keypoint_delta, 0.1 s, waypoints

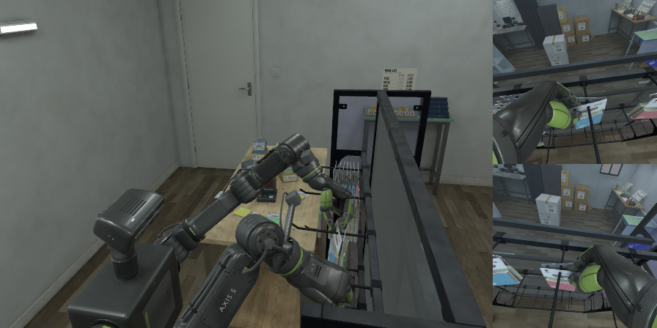R 142 528 563, 20 88 43, 88 3 -47, 0, tips 14 39 124, 23 50 125, 6 51 126, -10 43 56, -22 42 51. L 200 531 788, -5 89 -46, -100 -5 1, 0, tips 14 -39 124, 23 -51 125, 6 -51 126, -10 -43 56, -22 -41 51. Base. Camera 1091, -2 40 91, 100 4 0

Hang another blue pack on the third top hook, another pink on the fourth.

R510500497497500502505500498t501511497i499495498m499494497r500500500l500500500 L510500497500500500500500500t501491497i499503499m500504497r501501501l501501501 B500500500
